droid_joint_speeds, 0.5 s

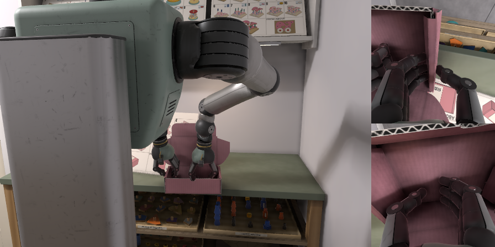R joints 77 21 -106 74 -59 -8 45, 593 -109 22, 12 7 -99, -13 99 6, 25, tips 0 -22 144, 23 20 146, 0 21 147, -23 21 147. L joints 72 19 -96 82 -62 -24 65, 572 29 43, 24 -12 -96, -10 98 -14, 11, tips 0 12 141, 23 -20 147, 0 -17 146, -23 -15 145. Torso joints 861. Base. Camera -551 -300 508, 95 21 -21, 21 -98 -2

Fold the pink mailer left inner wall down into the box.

[0.00, 0.01, 0.00, 0.02, 0.00, -0.01, 0.01, 0.77, 0.000, 0.000, 0.000, 0.000, 0.002, 0.000, 0.000, 0.000, 0.000, 0.000, 0.000, 0.000, 0.05, 0.01, -0.03, 0.06, -0.01, 0.02, 0.06, 1.00, 0.000, 0.000, 0.000, 0.000, 0.000, 0.000, 0.000, 0.000, 0.000, 0.000, 0.000, 0.000, -0.002, 0.000, 0.000, 0.000]
